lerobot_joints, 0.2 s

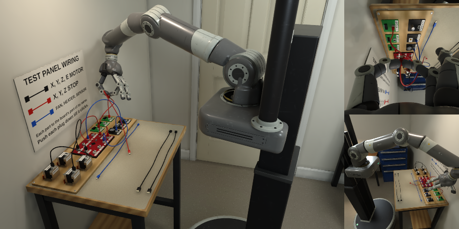R joints 3 66 -24 52 -105 -102 -7, 736 -58 162, -14 42 -90, -98 -19 7, 2, tips 0 -15 159, 30 95 176, 0 11 161, -30 95 176. Torso joints 844. Base. Camera -155 898 694, 43 -78 -45, -88 -48 -1
{"j1.pos": 3.5, "j2.pos": 65.7, "j3.pos": -23.7, "j4.pos": 52.0, "j5.pos": -105.3, "j6.pos": -102.4, "j7.pos": -6.7, "grip.pos": 1, "thumb_x.pos": 0.0, "thumb_y.pos": -14.7, "thumb_z.pos": 158.7, "index_x.pos": 30.3, "index_y.pos": 94.9, "index_z.pos": 175.9, "middle_x.pos": 0.0, "middle_y.pos": 10.6, "middle_z.pos": 160.7, "ring_x.pos": -30.3, "ring_y.pos": 94.9, "ring_z.pos": 176.1, "t1.pos": 844.4, "forward.pos": 0.0, "left.pos": 0.0, "turn_left.pos": 0.0}

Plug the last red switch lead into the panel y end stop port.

{"j1.pos": 2.8, "j2.pos": 70.8, "j3.pos": -22.8, "j4.pos": 50.0, "j5.pos": -104.0, "j6.pos": -98.9, "j7.pos": -8.6, "grip.pos": 0, "thumb_x.pos": 0.0, "thumb_y.pos": -2.5, "thumb_z.pos": 151.1, "index_x.pos": 30.3, "index_y.pos": 95.5, "index_z.pos": 175.9, "middle_x.pos": 0.0, "middle_y.pos": -8.5, "middle_z.pos": 148.5, "ring_x.pos": -30.3, "ring_y.pos": 95.8, "ring_z.pos": 175.9, "t1.pos": 844.4, "forward.pos": 0.0, "left.pos": 0.0, "turn_left.pos": 0.0}
